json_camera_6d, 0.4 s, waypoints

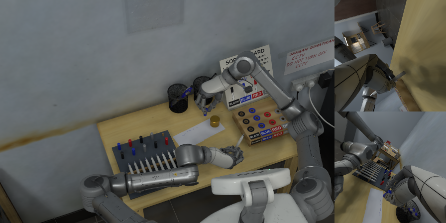R 150 -9 1853, -14 68 72, -96 8 -26, 1, tips 17 40 133, 26 58 135, 6 57 134, -11 45 62. L 256 147 1871, 52 -41 75, -79 -56 24, 4, tips 17 -43 134, 25 -64 136, 7 -64 134, -11 -40 65. Base. Camera 1602, -3 -63 -77
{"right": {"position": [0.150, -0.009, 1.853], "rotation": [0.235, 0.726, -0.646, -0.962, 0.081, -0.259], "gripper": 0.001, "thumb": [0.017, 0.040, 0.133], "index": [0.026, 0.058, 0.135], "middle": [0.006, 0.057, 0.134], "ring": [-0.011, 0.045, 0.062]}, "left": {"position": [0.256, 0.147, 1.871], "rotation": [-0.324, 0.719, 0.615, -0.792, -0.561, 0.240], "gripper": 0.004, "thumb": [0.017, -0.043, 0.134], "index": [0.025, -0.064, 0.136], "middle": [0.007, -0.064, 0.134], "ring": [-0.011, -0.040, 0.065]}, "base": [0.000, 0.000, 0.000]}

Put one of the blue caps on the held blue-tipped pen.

{"right": {"position": [0.259, 0.007, 1.809], "rotation": [0.205, 0.693, -0.691, -0.949, -0.034, -0.315], "gripper": 0.000, "thumb": [0.017, 0.052, 0.129], "index": [0.024, 0.051, 0.132], "middle": [0.007, 0.053, 0.132], "ring": [-0.011, 0.046, 0.060]}, "left": {"position": [0.256, 0.147, 1.871], "rotation": [-0.319, 0.723, 0.613, -0.797, -0.555, 0.239], "gripper": 0.000, "thumb": [0.022, -0.069, 0.121], "index": [0.023, -0.046, 0.129], "middle": [0.006, -0.052, 0.129], "ring": [-0.011, -0.040, 0.065]}, "base": [0.000, 0.000, -0.001]}
